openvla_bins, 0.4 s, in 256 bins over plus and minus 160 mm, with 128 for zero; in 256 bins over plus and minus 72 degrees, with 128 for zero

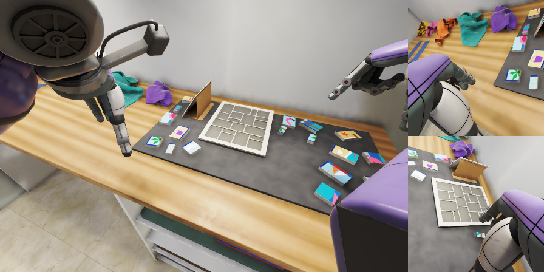R 291 -51 311, 0 76 65, -50 -56 66, 72, tips 15 -12 123, 15 106 124, 6 44 74, -10 40 67. L -155 -11 319, 0 76 65, 50 56 -66, 96, tips 15 12 123, 21 -106 124, 4 -106 125, -13 -107 122. Base. Head -30 40. Camera 404, 0 -76 -65

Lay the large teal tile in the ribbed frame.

128 128 128 128 128 128 190 128 128 128 128 128 128 128 128 128 128 128 128 128 128 128 128 128 128 255 128 128 128 128 128 128 128 128 128 128 128 128 126 94 137 128 128
